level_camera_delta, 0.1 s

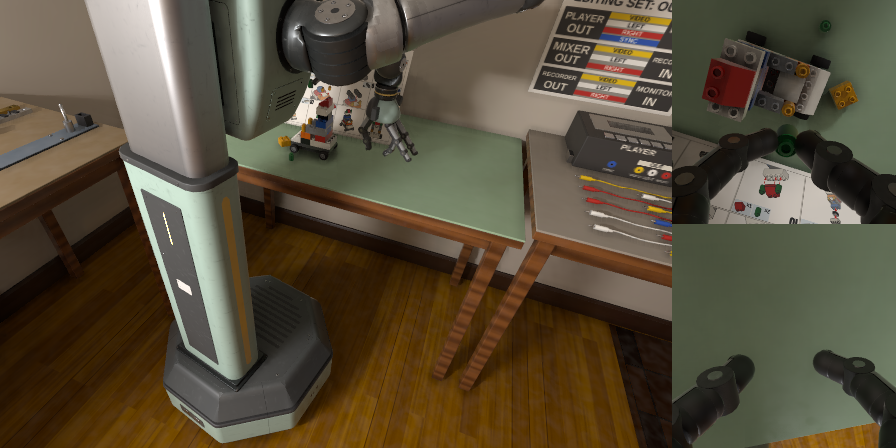R 150 483 953, 0 100 0, 85 0 -53, 36, tips 0 -28 145, 23 102 129, 0 26 147, -23 103 129. L -48 344 1080, 4 99 -17, -99 5 10, 9, tips 0 16 144, 23 -78 144, 0 -11 146, -23 -79 145. Base. Camera 1299, 4 63 78, 100 -7 0

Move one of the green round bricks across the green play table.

R501500500500500500501t500500500i500500500m500500500r500499500 L538505492499500499491t500477488i500500500m500536478r500499500 B500500500
